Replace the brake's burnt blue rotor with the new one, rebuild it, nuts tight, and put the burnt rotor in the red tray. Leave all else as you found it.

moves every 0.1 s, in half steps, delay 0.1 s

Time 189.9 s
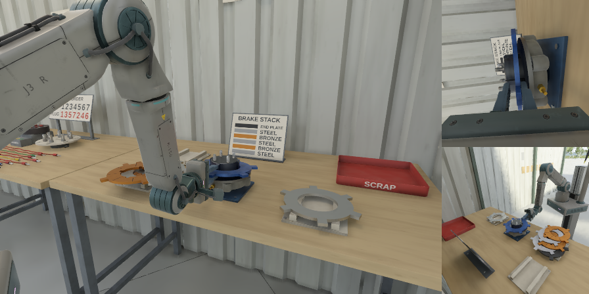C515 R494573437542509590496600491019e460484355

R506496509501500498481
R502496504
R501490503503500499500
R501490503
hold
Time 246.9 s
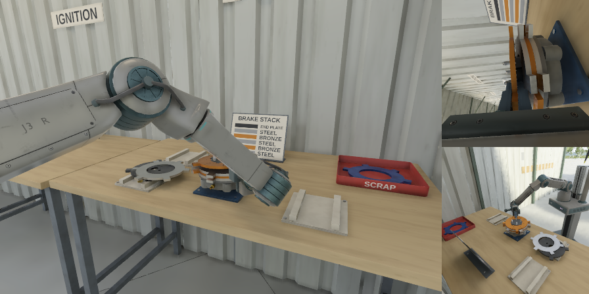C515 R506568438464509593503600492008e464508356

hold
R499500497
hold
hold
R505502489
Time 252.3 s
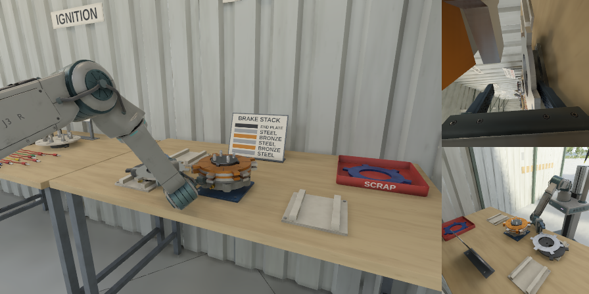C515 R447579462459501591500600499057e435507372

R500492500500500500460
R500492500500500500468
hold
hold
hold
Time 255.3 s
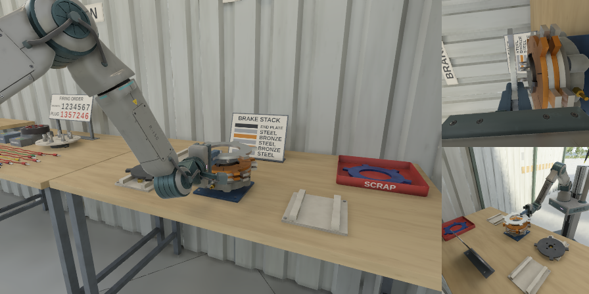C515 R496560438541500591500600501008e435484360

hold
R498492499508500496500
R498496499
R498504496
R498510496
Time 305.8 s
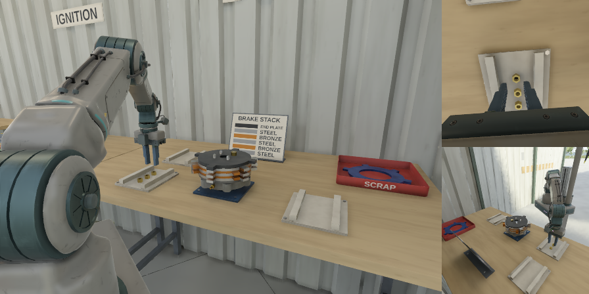C515 R432582481500600500591500458030e444492399

R504522501500502500500
R506542502
R504548501500502500500
R503540499
R500522500
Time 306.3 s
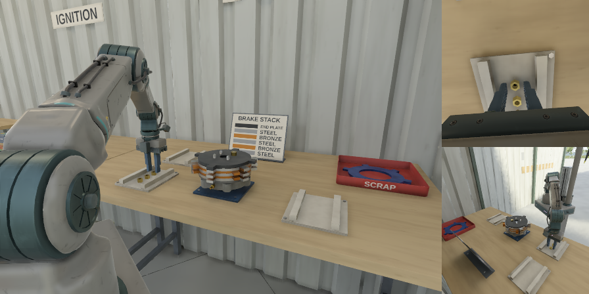C515 R433591481500600500590500457030e444497401

R500506500
hold
R501498498500500500470
R500500500
hold
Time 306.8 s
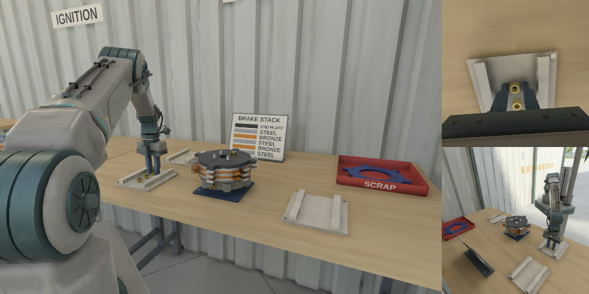C515 R433592481500600500590500457016e444497402

hold
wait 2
R501472498500488500500
R505444496500470500500
R523420487500438500500
R543416476500412500500
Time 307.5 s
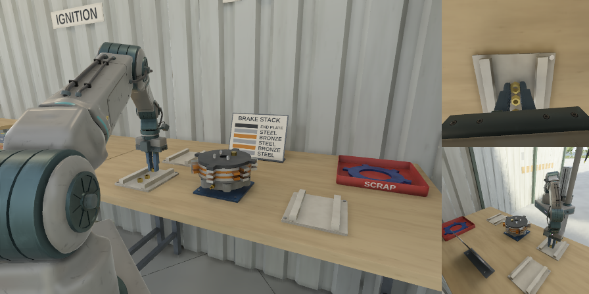C515 R433587481500600500594500466016e445494400

R558426467500396500500
R566440462500392500500
R569450462500390500500
R570452460501390498500
R571458459499390497500
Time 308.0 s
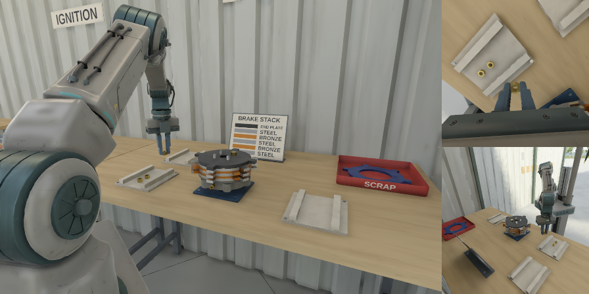C515 R450567472500600500577500564016e463477388

R573462460498390499500
R576472459498390499500
R578478456500390500500
R578484456500388500500
R579490454500388500500
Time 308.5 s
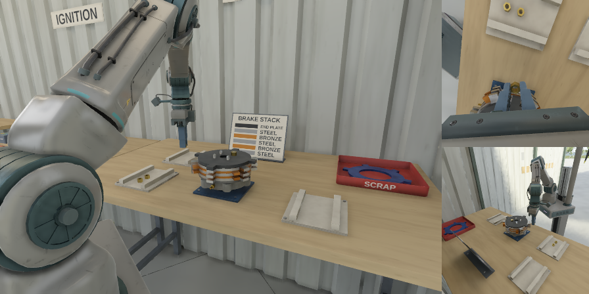C515 R471559461500600500486500599016e481471377

R582496454500390500500
R582500454500394500500
R573502460498404499500
R557502469498422499500
R532502481500454500500
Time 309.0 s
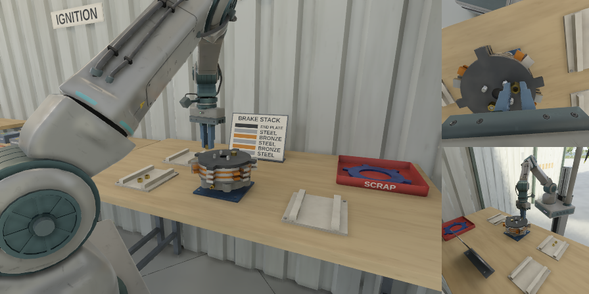C515 R490558450500600500415500552016e494470367

hold
hold
hold
hold
hold
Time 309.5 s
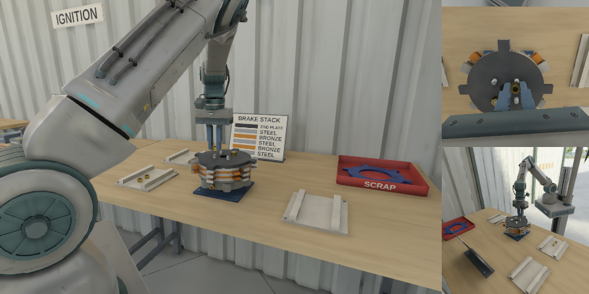C515 R494559448500600500406500534016e497471365

R498508503
R497518505
R498520503
R500516500
R501514498
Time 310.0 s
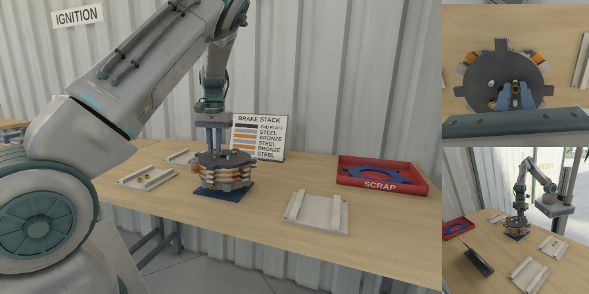C515 R493562449500600500406500534016e498472366

R500514500500508500500
R500510500500548500500e492498504
R500502500500594500500e478488504
R500502500500616500500
R500502500500622500500
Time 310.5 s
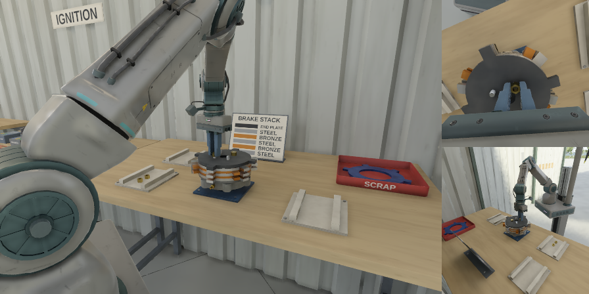C515 R493564448500600500439500580016e494470368

R500502500500622500500
R500502500500620500500
R500502500500620500500
R500502500500622500500
R500502500500622500500
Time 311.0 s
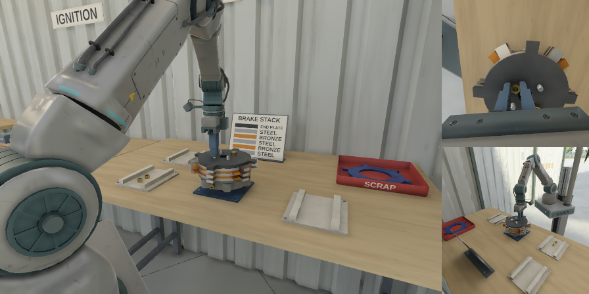C515 R493564448500600500546500589016e484466370

R500502500500620500500
R500502500500620500500
R500502500502620501500
R500502500502620501500
R500502500500622500500
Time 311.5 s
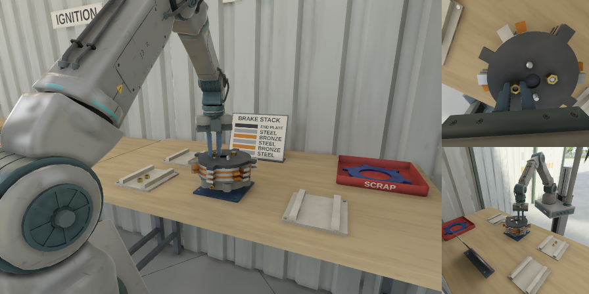C515 R493564448500600500600500497016e475464372

R500502500500622500500
R499502502502620501500
R499502502502620501500
R499504502502620501500
R499504502501620503500
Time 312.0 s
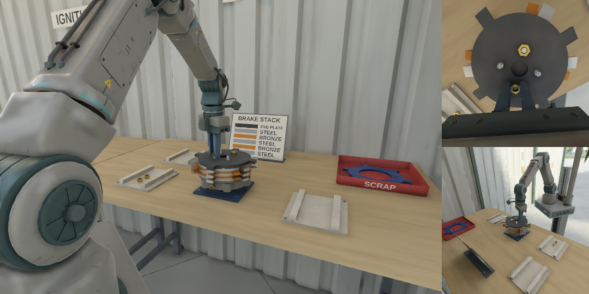C515 R493564448501600500540500408016e467464375

R499504502501622503500
R499504502500622500500
R499504502500620500500
R499504502500620500500
R499504502500620500500
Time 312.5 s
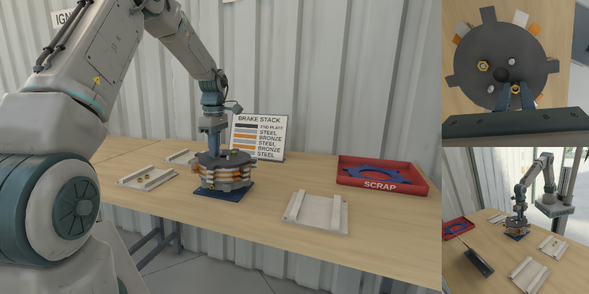C515 R494564448500600500435500424016e458465379

R497504501502620501500
R497504501502614501500
R499504502500580500500
R499504502500542500500
R499504502500518500500
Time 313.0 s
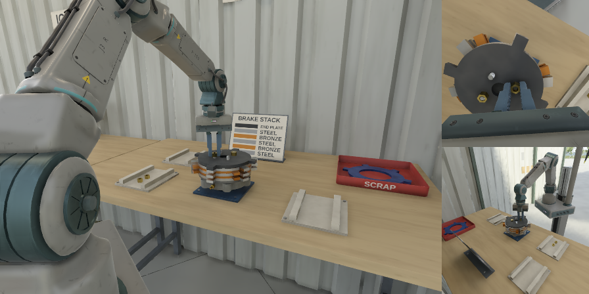C515 R494564448501600500400501495016e452466381

hold
hold
R497504501500448500514
R497504501500398500500
R500502500500378500500
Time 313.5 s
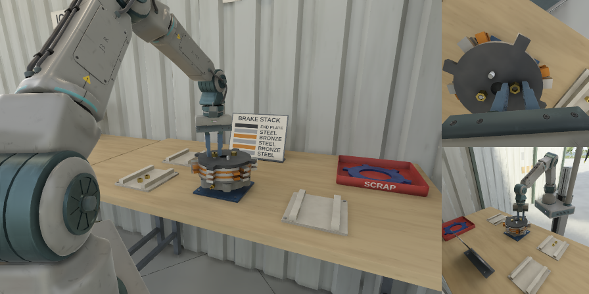C515 R493564448500600500403500476030e453466381

R501498498500378500500
R500498500500378500500
R502498501500378500500
R502498501500380500500
R501498498500380500500
